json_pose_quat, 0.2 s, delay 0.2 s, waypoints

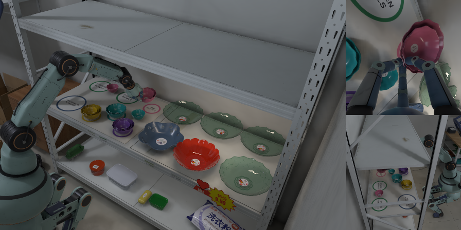R 687 -132 106, 53 -1 -85, 41 -87 26, 2, tips 0 -9 146, 11 7 147, -6 1 145. Base. Camera -516 -1087 1070, 70 42 -58, 53 -85 4
{"arm": {"position": [0.687, -0.132, 0.106], "rotation": [0.073, 0.931, 0.240, 0.265], "gripper": 0.002, "thumb": [0.000, -0.009, 0.146], "index": [0.011, 0.007, 0.147], "middle": [-0.006, 0.001, 0.145]}, "base": [0.000, 0.000, 0.000]}

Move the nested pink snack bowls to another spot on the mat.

{"arm": {"position": [0.702, -0.160, 0.085], "rotation": [0.074, 0.931, 0.240, 0.265], "thumb": [0.000, 0.005, 0.138], "index": [-0.009, -0.006, 0.133], "middle": [0.011, -0.006, 0.134]}}
